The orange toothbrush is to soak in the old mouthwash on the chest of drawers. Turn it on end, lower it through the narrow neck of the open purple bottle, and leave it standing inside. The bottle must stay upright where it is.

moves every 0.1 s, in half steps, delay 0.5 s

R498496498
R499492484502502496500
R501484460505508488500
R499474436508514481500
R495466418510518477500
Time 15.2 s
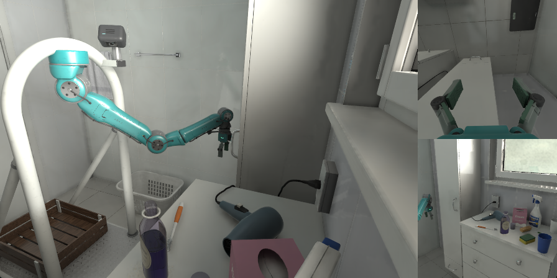C519 R524631558500600500537500593096

R492462408510522477500
R490460407510524477500
R486456407510526477500
R484454407510526479500
R482454407510526481500
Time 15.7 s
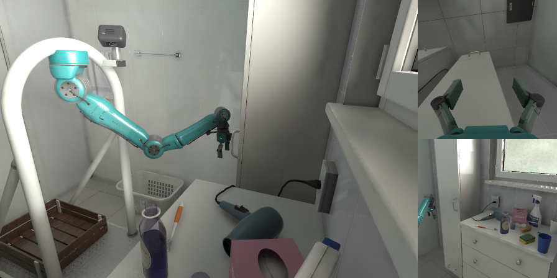C519 R524626545513599505545490589096

R480456409510528481500
R478456410509528483500
R478454410509528485500
R476454410511530485500
R476454410511530485500
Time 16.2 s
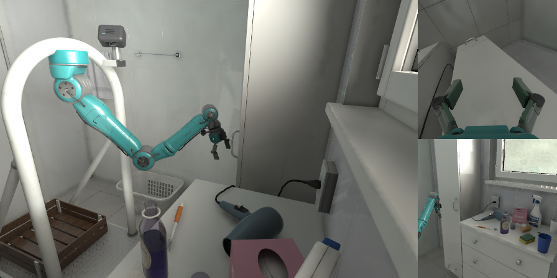C519 R519613517538592509562468571096

R476454410509528485500
R474456410509528487500
R472458408509530489500
R472458408509530489500
R472458410509530489500
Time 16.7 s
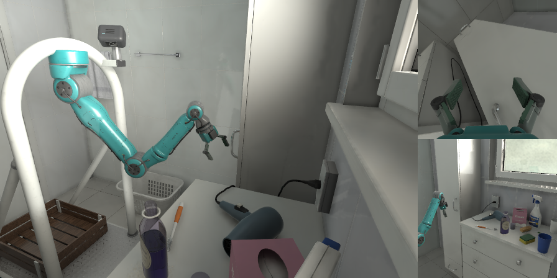C519 R514602494552585506572453550096

R472458410509530489500
R472460408509528491500
R472460406509528491500
R470462406509530491500
R470464408509530493500
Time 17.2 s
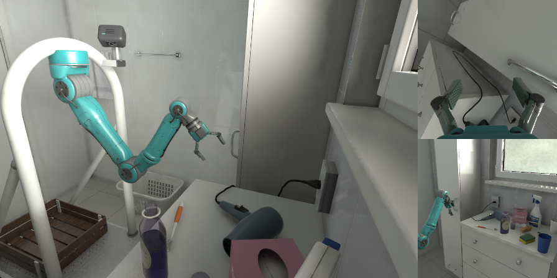C519 R507590468562579497577441524096

R470462408507528493500
R468464406507528493500
R468466406507528493500
R470466408508526495500
R473468416508524495500
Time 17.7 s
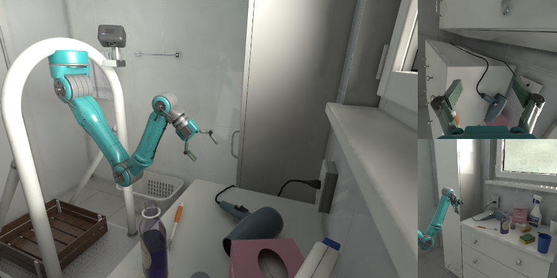C519 R498579440566574486574433494096

R476472428506522496500
R479478444504518498500
R482482455504512498500
R487486467502510498500
R490490477502508500500
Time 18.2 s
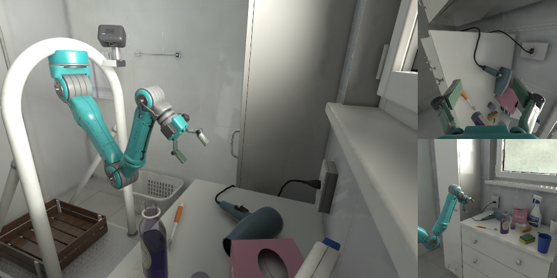C519 R491571417565572476567431473096

R493492487
R495494490500502500500
hold
hold
hold
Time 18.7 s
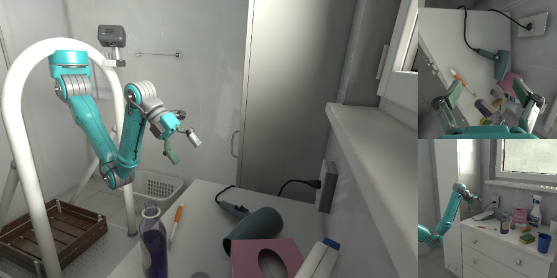C519 R487567404563572471562431462096

hold
hold
R496496502
hold
R496496502
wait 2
R498502502500498500480
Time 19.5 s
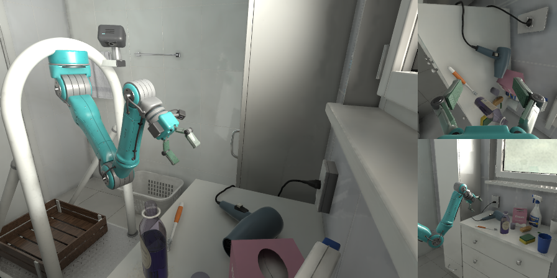C519 R486567403563572471561431462096

R494524503498490502500
R486550501498480504500
R480574502498470504500
R476588504496464504500
R476584504497466506500
R478572504499472506500
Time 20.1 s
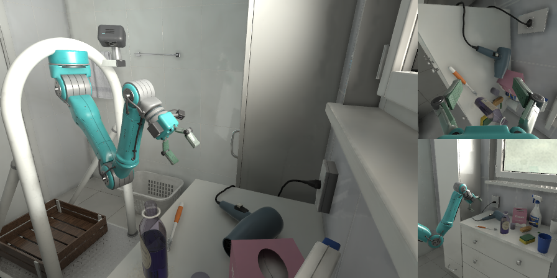C519 R485571404563573474564432466096

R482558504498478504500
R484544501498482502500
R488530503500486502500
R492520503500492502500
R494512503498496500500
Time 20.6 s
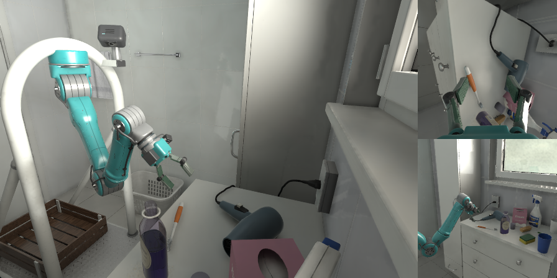C519 R480593404565576491575435488076

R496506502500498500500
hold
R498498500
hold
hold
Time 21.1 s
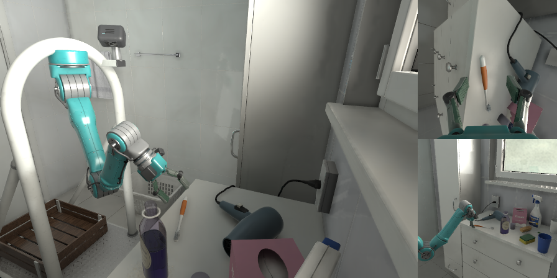C519 R478600405565576496576435496076

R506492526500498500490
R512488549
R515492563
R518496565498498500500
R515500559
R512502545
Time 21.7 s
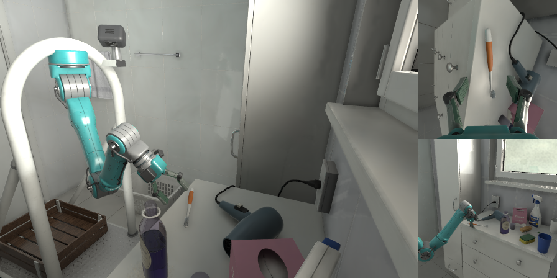C519 R478600407564576497576436496076

R507504534502498500500
R504502524
R501500516
R501500510
hold
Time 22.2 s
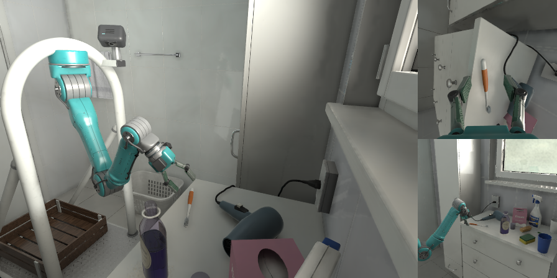C519 R483600422564577497577436498066

hold
hold
hold
hold
hold
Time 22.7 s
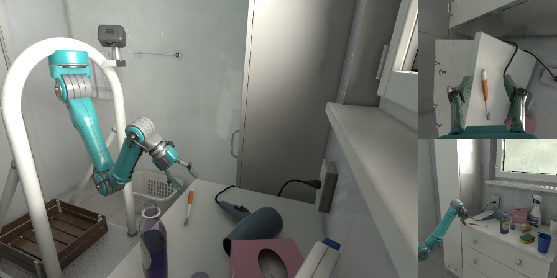C519 R484601426564577498577436498066

hold
R500512498500498500504
R502530498
R502538500500498500500
R500538502500496500500
R498534500
R498526500
R498520502
R496512500
R486504497500492498500
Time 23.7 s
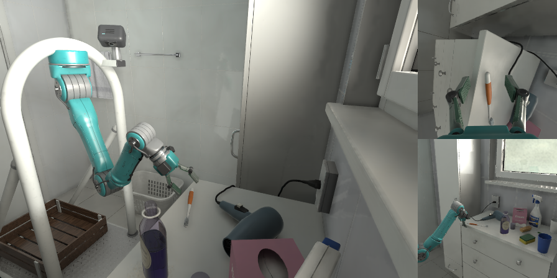C519 R485608425564577499577436499070

R476500496500484498500
R473498494500482500500
R476498496500484500500
R476498496500486500500
R478498498500488500500
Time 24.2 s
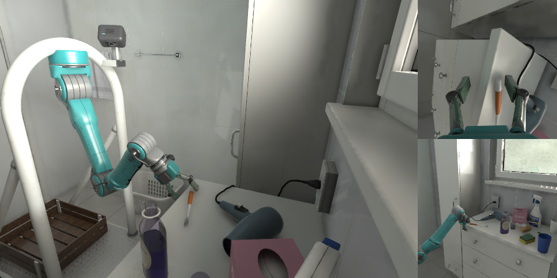C519 R484614425564577501577436500070

R482498498500490502500
R486500497500490502500
R490500499500492500500
R494496499
R506480501
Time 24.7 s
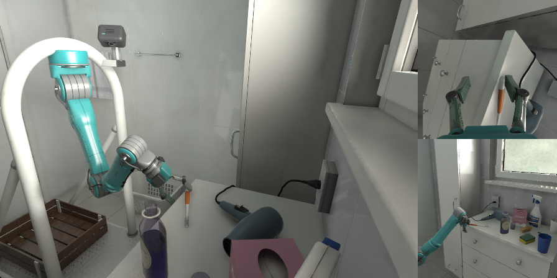C519 R477614424564576511575435513070

R517464507
R517466507
R510480503
R504490502
hold
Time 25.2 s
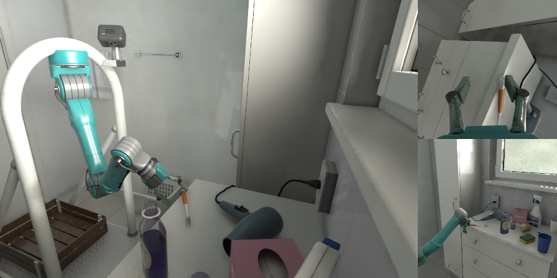C519 R475613423563576514574435517070

hold
R498498502500500500460
R498498500500500500460
R498496500500500500460
hold
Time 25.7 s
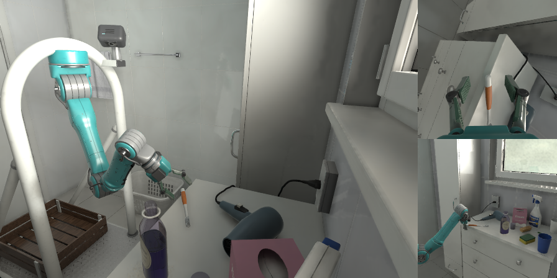C519 R479608424563576514574435517070

R498498502500500500460
R498498502500500500460
R498498502500500500470
hold
hold
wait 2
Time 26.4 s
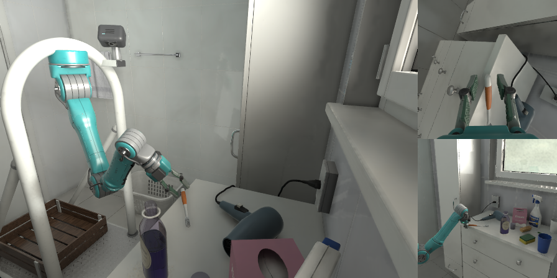C519 R478608424563577514575436517030

hold
hold
hold
R500484500
R500470500
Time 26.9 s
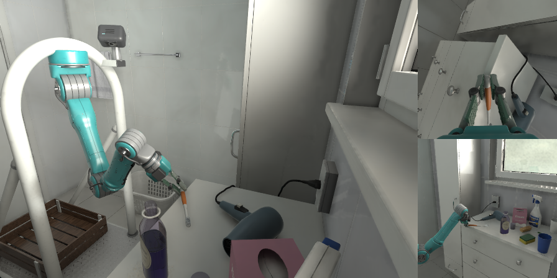C519 R478608424563577514575436517011

R498464500498498498500
R496462502
R498466502500500498500
R498474500
R498486500498500498500
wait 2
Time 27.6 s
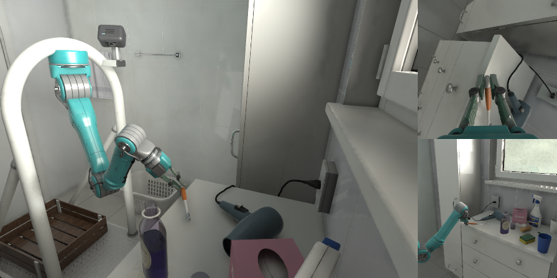C519 R478601424563576514574435518011

hold
R504494482488494501500
R511490461474486502500
R516488446464482503500
R517488436456478506500
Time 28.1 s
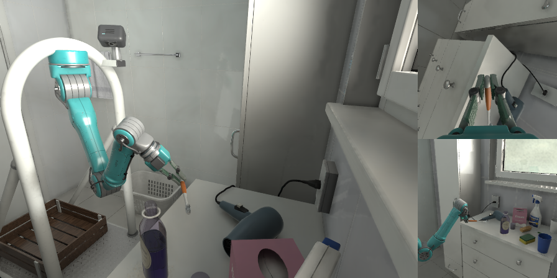C519 R478598424564576514573435518011

R512488433455476512500
R510488431455476514500
R508488433455476518500
R505486435456474522500
R503484438458474524500
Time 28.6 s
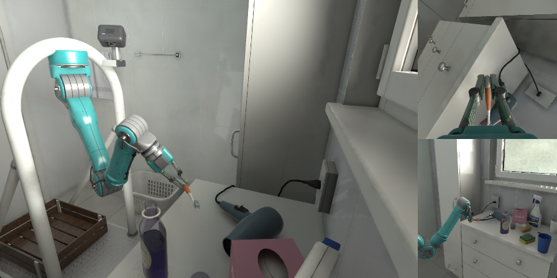C519 R482596412561580503571445544011

R501482440460474525500
R497478444462474529500
R496476448463474531500
R496474450465474533500
R494470452467474535500
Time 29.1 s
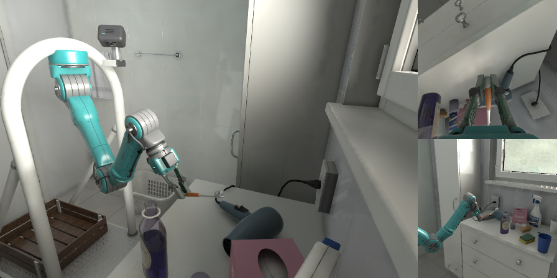C519 R484593394547586482562482576011

R492464455469474535500
R492460458469476537500
R493456462471476539500
R493454464473474540500
R491450467473474540500
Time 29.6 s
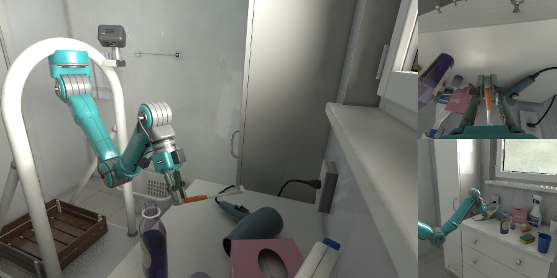C519 R484587379527589463538526589011

R491446469475474540500
R493442470477476540500
R494440472477476542500
R494438476477474542500
R494436476477476542500
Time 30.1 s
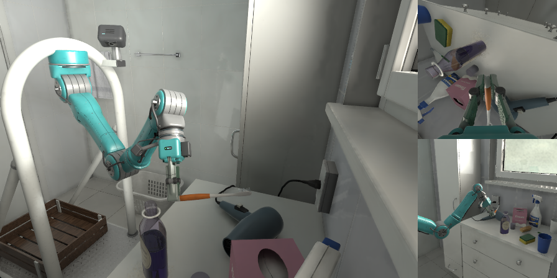C519 R482576368507583444501556583011

R494434478480476544500
R496434480480476544500
R496434480480476544500
R498434480482478546500
R498432482482478546500
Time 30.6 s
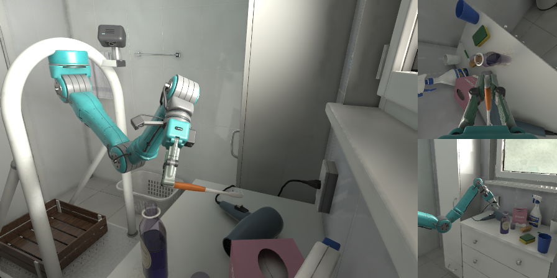C519 R481560360491569428458563565011

R499434484482478546500
R499434484482480546500
R501434484480480544500
R501440486482480544500
R501446488483484542500
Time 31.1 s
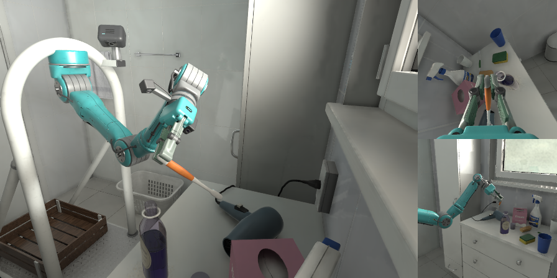C519 R480542354483549415421545542011

R501454490485488535500
R501462492486490529500
R499470494490490523500
R500476496492492519500
R500482498493496513500
